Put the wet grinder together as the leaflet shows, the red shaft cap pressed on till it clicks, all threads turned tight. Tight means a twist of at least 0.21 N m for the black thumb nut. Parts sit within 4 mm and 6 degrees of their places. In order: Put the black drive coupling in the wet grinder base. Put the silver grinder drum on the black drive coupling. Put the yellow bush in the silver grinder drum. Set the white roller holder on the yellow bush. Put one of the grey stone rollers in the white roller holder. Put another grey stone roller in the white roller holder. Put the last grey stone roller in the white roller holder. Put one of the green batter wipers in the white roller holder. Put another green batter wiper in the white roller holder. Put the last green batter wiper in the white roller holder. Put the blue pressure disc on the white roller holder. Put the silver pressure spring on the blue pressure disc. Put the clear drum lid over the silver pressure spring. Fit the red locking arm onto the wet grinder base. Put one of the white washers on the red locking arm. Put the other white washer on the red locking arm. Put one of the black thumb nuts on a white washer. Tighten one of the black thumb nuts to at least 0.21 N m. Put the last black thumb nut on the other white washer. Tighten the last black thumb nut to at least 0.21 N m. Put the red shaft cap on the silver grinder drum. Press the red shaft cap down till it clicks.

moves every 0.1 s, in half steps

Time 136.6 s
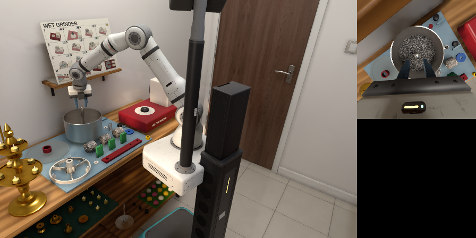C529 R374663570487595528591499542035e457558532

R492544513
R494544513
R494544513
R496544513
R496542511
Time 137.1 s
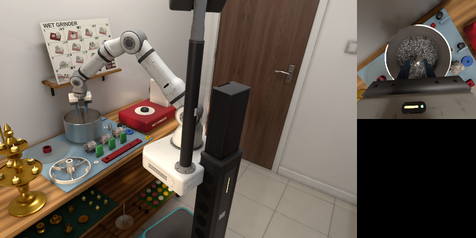C529 R372675573488595528591499542035e452564535

R496540511
R496536510
R496528510
R497516506
hold
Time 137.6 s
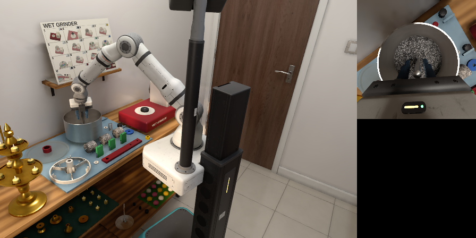C529 R371683575488595528591499542035e448568537

hold
R500498498500500500465
hold
hold
hold
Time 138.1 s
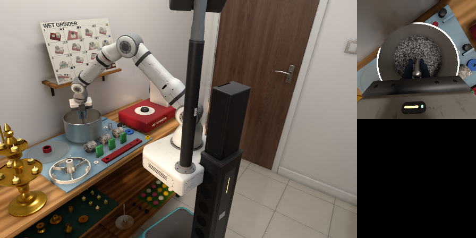C529 R372683575487595528591499542014e448568537

hold
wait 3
R498488500
R498476500
R498456500
R500436500
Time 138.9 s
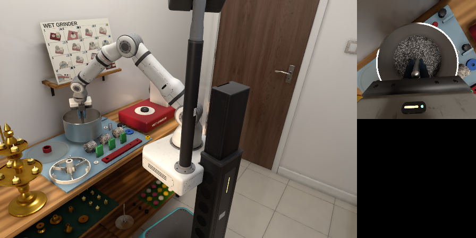C529 R371681575489595528591499542014e449567537

R504428501
R510422500
R516430503
R525438508
R542452517
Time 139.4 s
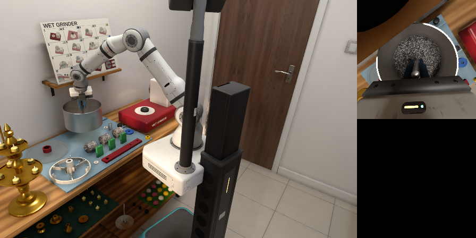C529 R374666576488595528591499542014e456560535

R552456527
R563460535
R570464541
R572468543
R573470545
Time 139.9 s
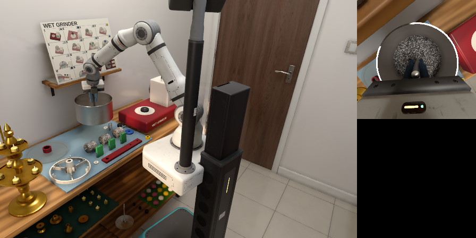C529 R389659586487595528591500542014e468553537

R573472547
R573474547
R573476547
R573476547
R571474549
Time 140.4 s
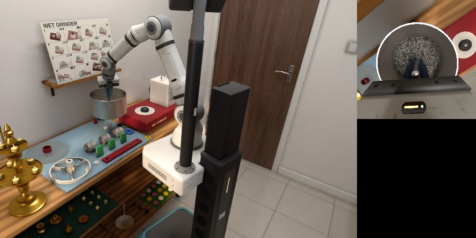C529 R407656598487595528591499542014e479548540

R571476549
R573476547
R573478547
R573478547
R571480549
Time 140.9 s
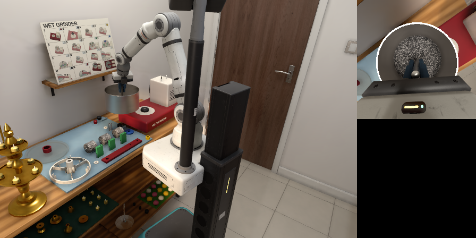C529 R424653611487595528591500542014e488545542

R571482549
R571482549
R571486547
R567488546
R560492541
